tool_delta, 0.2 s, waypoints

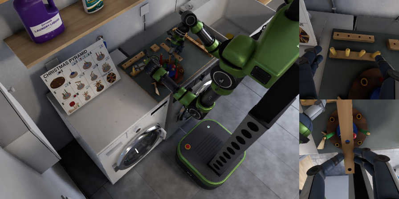R 170 1109 986, 0 100 1, 73 -1 68, 19, tips 0 -19 145, 12 17 146, -12 16 146. L -26 1223 1009, -48 71 52, 73 0 68, 120, tips 0 69 146, 12 -68 147, -12 -68 146. Base. Camera 2198, 1 86 51, 100 -1 0

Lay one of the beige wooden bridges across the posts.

R498495512501500498485t500514495i500489496m500489496 L500500500500500500501t500499500i500500500m500500500 B500500500
